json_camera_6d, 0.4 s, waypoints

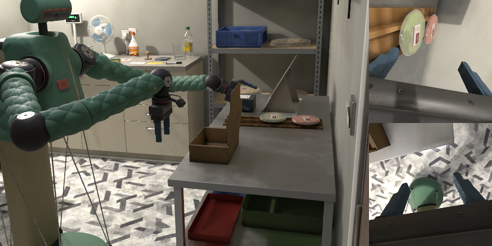R -81 45 1659, 3 96 29, -29 29 -91, 80. L 330 -124 2217, 89 39 -23, 28 -87 -40, 110. Base. Camera 666, -4 -96 -29
{"right": {"position": [-0.081, 0.045, 1.659], "rotation": [0.958, 0.055, -0.283, -0.286, 0.290, -0.913], "gripper": 0.080}, "left": {"position": [0.330, -0.124, 2.217], "rotation": [0.357, -0.291, 0.888, 0.282, -0.873, -0.399], "gripper": 0.110}, "base": [0.000, 0.000, 0.000]}

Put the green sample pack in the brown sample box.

{"right": {"position": [-0.080, 0.045, 1.658], "rotation": [0.958, 0.055, -0.283, -0.286, 0.291, -0.913], "gripper": 0.080}, "left": {"position": [0.383, -0.074, 2.212], "rotation": [0.304, -0.292, 0.907, 0.285, -0.881, -0.379], "gripper": 0.110}, "base": [0.000, 0.000, 0.000]}
